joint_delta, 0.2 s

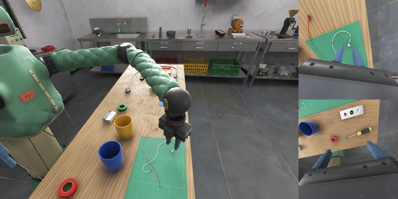R joints -5 121 19 112 122 -89 28, 597 -503 285, 0 0 -100, 0 -100 0, 110. L joints 99 4 -97 64 101 -87 117, 901 -171 47, -1 0 -100, 85 -53 -1, 28. Torso joints 506. Camera 884 -542 515, -15 81 -57, 99 16 -3

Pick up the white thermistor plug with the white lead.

R501500500501500500500500 L492494498495492509521500
